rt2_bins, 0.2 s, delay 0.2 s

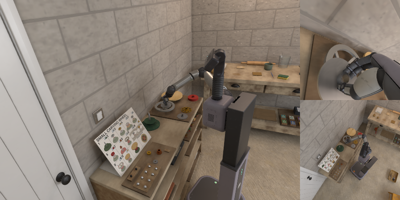R 564 -99 145, 0 0 -100, 90 -43 0, 17, tips 13 25 104, 19 55 105, 5 53 105, -8 37 47. Base. Camera -382 1022 976, 63 -62 -47, -73 -67 -11

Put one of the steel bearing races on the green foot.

0 136 164 138 128 127 131 249 128 128 128 128 128 128 128 128 128 128 128 128 128 128 128
